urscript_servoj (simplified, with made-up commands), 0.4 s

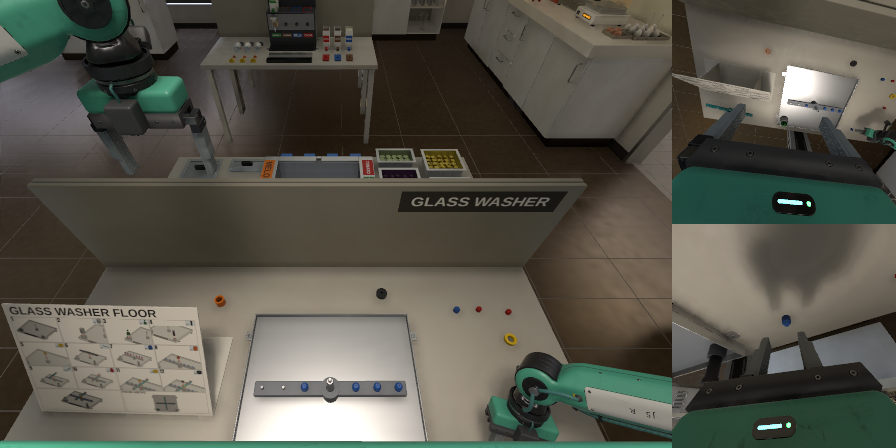R joints 27 69 -85 113 -107 64 -121, 201 -348 76, -48 14 -87, -27 -96 0, 40. L joints 105 53 -84 113 106 -103 62, 505 247 584, 0 0 -100, 0 -100 0, 110. Torso joints 918. Base. Head 0 48. Camera 133 -1 867, 67 0 -75, 0 -100 0
right: servoj([0.4689, 1.2043, -1.4858, 1.9665, -1.8641, 1.1212, -2.1187])
right: rq_move(162)
left: servoj([1.8380, 0.9261, -1.4734, 1.9740, 1.8450, -1.7901, 1.0860])
left: rq_move(0)
set_torso([0.918])
set_base([0.000, 0.000, 0.0000])
set_head([0.0013, 0.8383])

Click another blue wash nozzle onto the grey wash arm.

right: servoj([0.4592, 1.1997, -1.4927, 1.9403, -1.8632, 1.1126, -2.1493])
set_base([0.000, 0.000, 0.0002])
